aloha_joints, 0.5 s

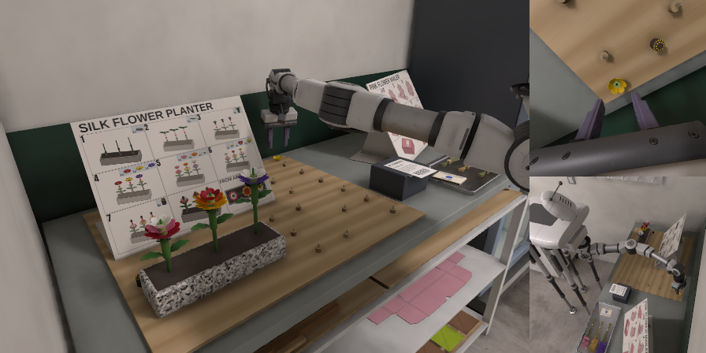R joints -23 98 98 45 79 78 -3, 973 -14 75, 20 -7 -98, 33 94 0, 43. Torso joints 615. Base. Camera 73 671 443, 75 -52 -40, -58 -81 -4
[-0.396, 1.718, 1.710, 0.792, 1.378, 1.364, -0.046, 0.39, 0.615, 0.000, 0.000, 0.000]

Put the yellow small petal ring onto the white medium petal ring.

[-0.397, 1.706, 1.716, 0.796, 1.382, 1.352, -0.049, 0.39, 0.615, 0.000, 0.000, 0.000]
